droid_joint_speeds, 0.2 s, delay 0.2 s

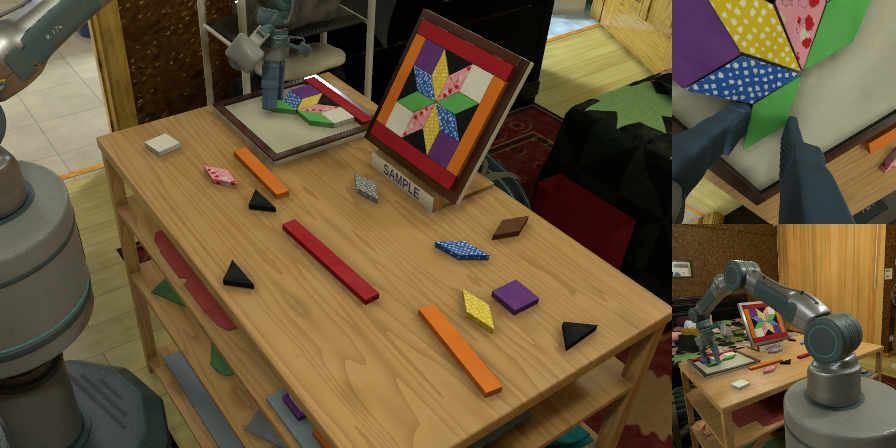R joints 3 57 63 -7 73 -120, 683 -62 34, -23 -11 -97, -84 -48 25, 38. Torso joints 79. Base. Camera -348 -1160 840, 60 52 -61, 66 -75 2

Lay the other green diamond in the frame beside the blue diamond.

[0.00, 0.00, 0.00, 0.00, 0.01, -0.01, 0.41, 0.000, 0.000, 0.000, 0.00]
